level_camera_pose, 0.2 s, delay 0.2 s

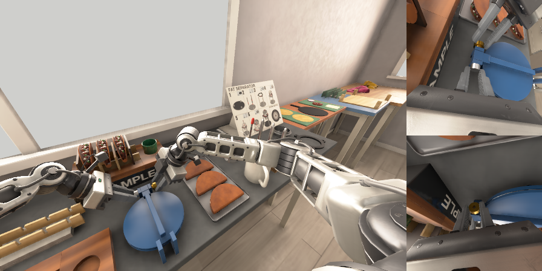R -157 399 361, -55 83 -4, 53 31 -79, 24. L -231 406 316, 64 70 31, 55 -14 -82, 20. Base. Head -32 30. Camera 444, 0 50 87, 100 0 0
R461600340445583496553531421024 L442601329564570531555486418020 B500500500 E500500

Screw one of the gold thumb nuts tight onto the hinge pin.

R460600341467587463556487418014 L442602329547568557553529421026
